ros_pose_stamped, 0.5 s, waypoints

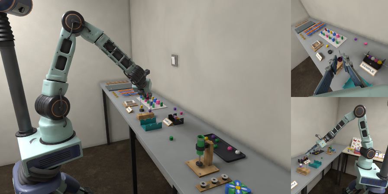R 577 54 167, 59 49 -64, 64 -77 1, 19. Base. Camera -106 -868 516, 56 77 -30, 80 -59 -3
pose: {position: {x: 0.5772, y: 0.0542, z: 0.1668}, orientation: {x: -0.851, y: -0.308, z: -0.401, w: 0.142}}
gripper: {position: 0.0190}
base: {forward: 0.0000, left: 0.0000, turn_left: 0.000}

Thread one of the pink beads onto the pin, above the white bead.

pose: {position: {x: 0.5923, y: 0.0679, z: 0.1648}, orientation: {x: -0.851, y: -0.308, z: -0.401, w: 0.141}}
gripper: {position: 0.0134}
base: {forward: 0.0001, left: 0.0002, turn_left: 0.000}
